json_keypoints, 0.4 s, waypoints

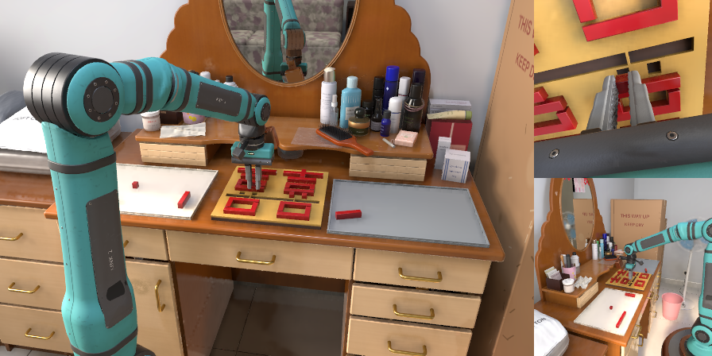R 585 -219 51, -1 0 -100, 6 100 0, 13. Camera -554 -416 696, 87 12 -48, 13 -99 -2
{"arm": {"points": [585.3, -218.6, 171.0, 583.7, -235.2, 51.1, 585.6, -202.4, 51.0]}}

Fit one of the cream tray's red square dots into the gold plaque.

{"arm": {"points": [585.4, -218.1, 151.3, 584.1, -228.2, 31.3, 585.2, -208.3, 31.3]}}
